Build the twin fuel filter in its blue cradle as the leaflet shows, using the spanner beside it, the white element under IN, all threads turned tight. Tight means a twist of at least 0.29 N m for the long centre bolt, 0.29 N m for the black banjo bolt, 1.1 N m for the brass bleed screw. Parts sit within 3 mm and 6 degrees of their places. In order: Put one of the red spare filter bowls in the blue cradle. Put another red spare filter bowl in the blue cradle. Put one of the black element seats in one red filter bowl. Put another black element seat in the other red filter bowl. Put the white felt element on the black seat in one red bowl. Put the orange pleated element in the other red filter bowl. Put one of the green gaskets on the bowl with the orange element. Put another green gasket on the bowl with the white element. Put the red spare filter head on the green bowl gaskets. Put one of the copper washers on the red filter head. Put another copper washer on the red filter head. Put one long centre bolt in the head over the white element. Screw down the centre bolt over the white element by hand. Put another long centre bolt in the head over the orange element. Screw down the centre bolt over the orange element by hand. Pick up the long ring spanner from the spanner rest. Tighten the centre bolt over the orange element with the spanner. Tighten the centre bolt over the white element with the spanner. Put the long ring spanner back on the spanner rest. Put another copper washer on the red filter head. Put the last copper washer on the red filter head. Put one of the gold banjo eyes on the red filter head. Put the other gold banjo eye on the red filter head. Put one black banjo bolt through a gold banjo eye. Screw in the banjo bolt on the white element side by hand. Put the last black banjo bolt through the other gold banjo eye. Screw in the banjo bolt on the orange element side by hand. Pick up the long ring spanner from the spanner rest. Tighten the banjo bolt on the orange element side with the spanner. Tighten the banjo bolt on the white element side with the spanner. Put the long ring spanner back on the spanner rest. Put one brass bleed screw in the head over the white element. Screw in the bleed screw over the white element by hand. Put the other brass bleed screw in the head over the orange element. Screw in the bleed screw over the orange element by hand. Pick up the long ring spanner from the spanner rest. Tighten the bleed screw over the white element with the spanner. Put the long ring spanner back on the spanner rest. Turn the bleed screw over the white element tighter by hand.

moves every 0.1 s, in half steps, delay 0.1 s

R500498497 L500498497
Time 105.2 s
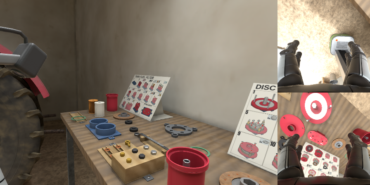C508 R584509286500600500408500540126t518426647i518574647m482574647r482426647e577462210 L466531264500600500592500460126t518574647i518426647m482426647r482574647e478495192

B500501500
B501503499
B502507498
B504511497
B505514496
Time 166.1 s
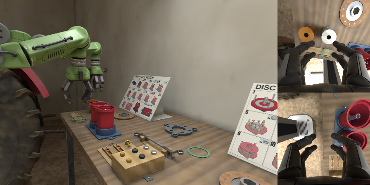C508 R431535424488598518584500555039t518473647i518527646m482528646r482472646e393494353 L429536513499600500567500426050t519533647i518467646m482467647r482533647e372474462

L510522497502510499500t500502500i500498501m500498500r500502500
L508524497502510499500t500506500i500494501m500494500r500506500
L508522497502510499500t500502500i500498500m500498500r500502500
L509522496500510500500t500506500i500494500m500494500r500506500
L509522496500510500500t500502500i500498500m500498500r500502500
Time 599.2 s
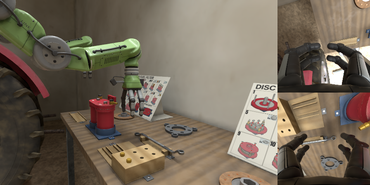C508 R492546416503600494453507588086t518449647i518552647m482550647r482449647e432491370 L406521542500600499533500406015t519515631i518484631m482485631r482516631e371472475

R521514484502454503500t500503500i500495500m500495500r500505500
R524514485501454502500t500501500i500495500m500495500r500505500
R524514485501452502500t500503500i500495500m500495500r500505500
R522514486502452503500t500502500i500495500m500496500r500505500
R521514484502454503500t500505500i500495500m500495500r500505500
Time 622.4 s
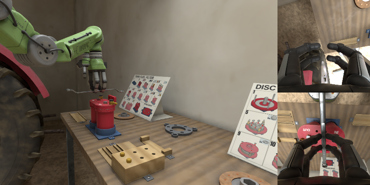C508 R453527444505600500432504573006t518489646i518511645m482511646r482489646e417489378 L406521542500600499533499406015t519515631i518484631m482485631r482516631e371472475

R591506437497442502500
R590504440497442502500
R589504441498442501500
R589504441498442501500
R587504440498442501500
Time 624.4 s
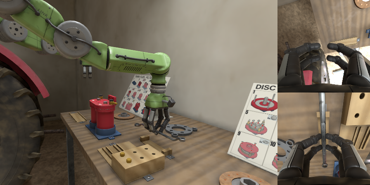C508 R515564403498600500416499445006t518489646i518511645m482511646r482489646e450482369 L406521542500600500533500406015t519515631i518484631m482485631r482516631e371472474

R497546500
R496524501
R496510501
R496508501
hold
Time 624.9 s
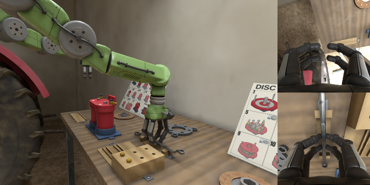C508 R515572404498600501416499446006t518489646i518511645m482511646r482489646e452482370 L406521542500600500533500406015t519515631i518484631m482485631r482516631e371472474

hold
R498498497
hold
Rt500522489i500471484m500470483r500532481
Rt500508497i500489496m500489496r500512495
Rt500499500i500500501m500500501r500499500
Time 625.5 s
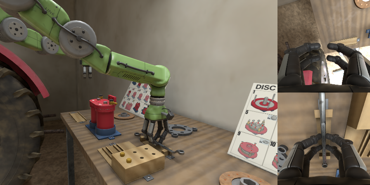C508 R515572404499600501416499446006t518489646i518511646m482512646r482489646e451482370 L406521542500600500533500406015t519515631i518484631m482485631r482516631e371472475

Rt500499500i500501500m500501500r500499500
Rt500498499i500501499m500501499r500499499
Rt500498500i500502499m500502499r500499500
Rt500495500i500505500m500506500r500494500
Rt500494500i500507500m500507500r500492500
Rt500496500i500505500m500505500r500494500
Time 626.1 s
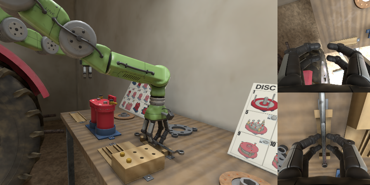C508 R515572404498600501416499446018t518482646i518517646m482518647r482483647e451482370 L406521542500600500533500406015t519515631i518484631m482485631r482516631e371472475

Ri500503500
Rt500499501
R499486498
R499470498
R499452498499500498500
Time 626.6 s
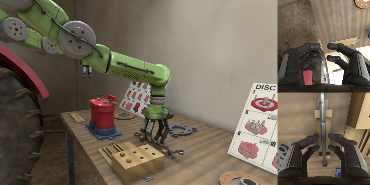C508 R515569404499600501416499446024t518480647i518520646m482520646r482480646e450482369 L406521542500600500533500406015t519515631i518484631m482485631r482516631e371472475

R498444497498500497500
R496460498
R496484498
hold
hold
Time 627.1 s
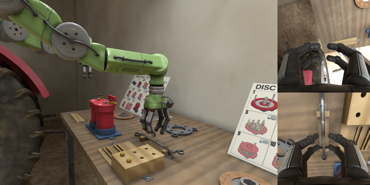C508 R515561404500600500416500446024t518480647i518520646m482520646r482480647e448483368 L405521542500600500533500406015t519515631i518484631m482485631r482516631e371472475

hold
hold
Rt500497501i500503502m500503501r500498501
Rt500485504i500516504m500516504r500485504
Rt500466504i500535504m500535504r500465504
Rt500457501i500546500m500544501r500453500
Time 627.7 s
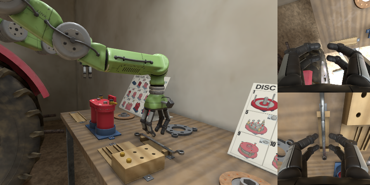C508 R515561404500600500416500446040t518471650i518528649m482528649r482473649e448483368 L406521542500600500533500406015t519515631i518484631m482485631r482516631e371472474

Rt500463496i500540496m500540496r500459496
Rt500478495
Rt500488496i500511497r500490497
hold
hold
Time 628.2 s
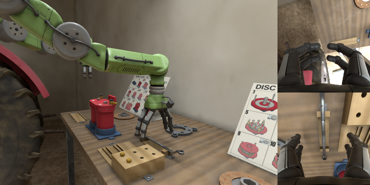C508 R515561404500600500416500446126t518427647i518573647m482573647r482427647e448483368 L406521542500600500533500406015t519515631i518484631m482485631r482516631e371472475

Rt500500501m500501500
Rt500502501i500499500m500499500
R495492494t500505501i500497501m500496501r500502501
R490482487503500500500t500509502i500489503m500488503r500510503
R485478484t500504500i500496500m500497500r500504500
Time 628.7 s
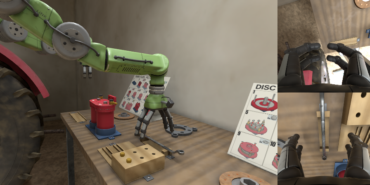C508 R515560403500600500416500446126t518428647i518572647m482571647r482427647e446484367 L406521542500600499533500406015t519515631i518484631m482485631r482516631e371472475

R483484480t500508502i500485503m500486503r500514503
R483490480501500502500t500498498i500503498m500502498r500497498
R484494482t500501498i500500498m500500498r500500498
R485494484t500500498i500502497m500502497
R487496482501500502500t500504500i500498499m500499499r500501499
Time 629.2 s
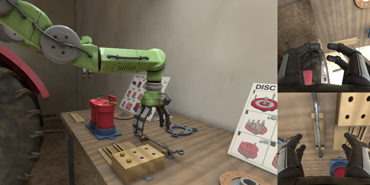C508 R511557399500600502416501446116t518433647i518565647m482565647r482434648e441487364 L406521542500600500533500406015t519515631i518484631m482485631r482516631e371472475

R486496481t500505500i500496500m500496500r500503499
R483496480501500502500t500505500r500504500
R484496482501500502500t500504500i500495500m500495500r500504500
R484498482501500502500i500496500m500496500r500505500
R484498482501500502500t500502500i500495500m500495500r500505500
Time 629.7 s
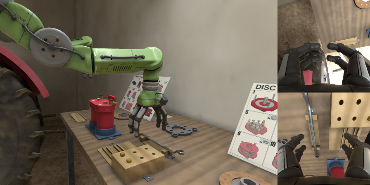C508 R507556395499600503416500446104t518440647i518560647m482560647r482438647e437489360 L406521542500600500533500406015t519515631i518484631m482485631r482516631e371472475

R484496482t500502500i500496500m500496500r500505500
R484498482501500502500t500503500i500495500m500495500r500505500
R485498484t500503500i500496500m500496500r500505500
R484498482501500502500t500503500i500495500m500495500r500505500
R484498482501500502500t500504500i500496500m500496500r500505500
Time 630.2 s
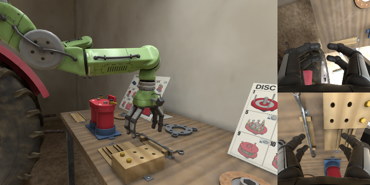C508 R503556391498600504416500446094t518444647i518554647m482554646r482446647e433491357 L406521542500600499533500406015t519515631i518484631m482485631r482516631e371472475

R486498481503500500500i500495500m500495500r500505500
R486500481t500504500i500495500m500496500r500505500
R484500482501500502500t500503500i500495500m500495500r500505500
R485498484501500502500t500504500i500495500m500496500r500504500
R484498482501500502500t500509498i500495498m500495498r500505498
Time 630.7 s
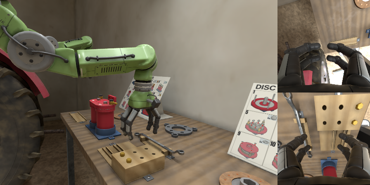C508 R499556386497600506416500446082t518449647i518547646m482547646r482453647e429493354 L406521542500600500533500406015t519515631i518484631m482485631r482516631e371472475

R484498482501500502500t500505500i500496498m500495498r500505498
R484500482501500502500t500506497i500495495m500495495r500505495
R487498482t500503499m500496496r500504496
R484500482501500502500t500506494i500496494m500496494r500504494
R484500482t500505494i500497495m500497495r500503495
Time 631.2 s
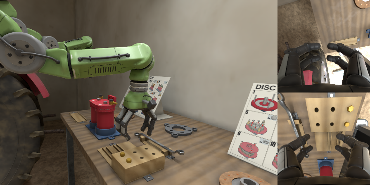C508 R496556382496600507416500446066t518458644i518540642m482540642r482461642e425494352 L406521542500600500533500406015t519515631i518484631m482485631r482516631e371472475

R484502482501500502500t500505493i500496493m500496493r500504493
R485500484503500500500t500503495i500496495m500497495
R485500484t500503496i500496494m500496494r500504494
R485500484501500502500t500502497i500497496m500497496r500503496
R486500481t500503497i500496497m500496497r500505497
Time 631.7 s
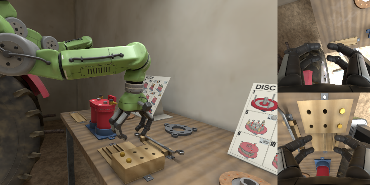C508 R492556378495600508416501446052t518465636i518533633m482533633r482467633e420495350 L406521542500600500533500406015t519515631i518484631m482485631r482516631e371472475

R487500482501500502500t500503495i500496498m500496498
R485502484t500504496i500496499m500496499r500504499
R485502484501500502500t500504498i500496500m500496500r500504500
R485502484501500502500i500495500m500495500r500505500
R485502484503500500500t500503500i500495500m500495500r500505500
